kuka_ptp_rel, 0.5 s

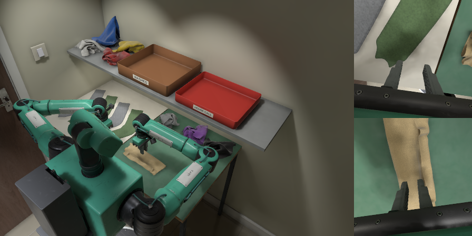R joints 82 2 -83 101 -97 98 8, 436 123 857, 0 -1 -100, -100 0 0, 18. L joints 77 84 -77 134 -91 91 -131, 390 382 860, 1 0 -100, 0 -100 0, 40. Torso joints 514. Base. Camera -263 -590 1960, 61 44 -66, 60 -80 3

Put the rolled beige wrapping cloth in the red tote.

R: PTP_REL {A1 -1.27, A2 0.15, A3 -1.37, A4 -1.32, A5 -1.76, A6 -1.66, A7 -1.44}
R: GRIP(56.4)
